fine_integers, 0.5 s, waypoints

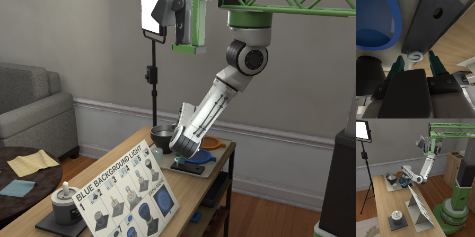R 691 -69 856, 25 34 -91, -81 59 0, 66. Base. Camera -286 984 1608, 64 -68 -36, -72 -69 1
69066,-6854,85559,-12483,24443,2729,6621,0,0,0

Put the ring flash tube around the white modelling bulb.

69223,-6655,84473,-12380,24489,2718,2621,6,12,1
